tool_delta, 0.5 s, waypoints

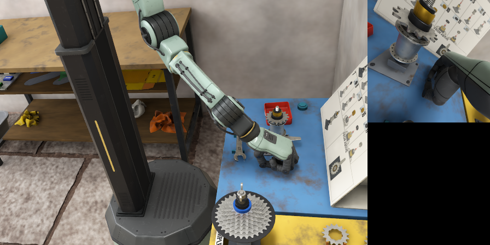R 164 861 805, 5 100 -1, 96 -5 -27, 4, tips 22 38 129, 24 70 131, 8 53 90, -13 48 79. Base. Camera 1679, -9 62 78, 99 14 0

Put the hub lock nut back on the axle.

R500500501500500500496t501508497i501493496m500500492r500500494 B500500500
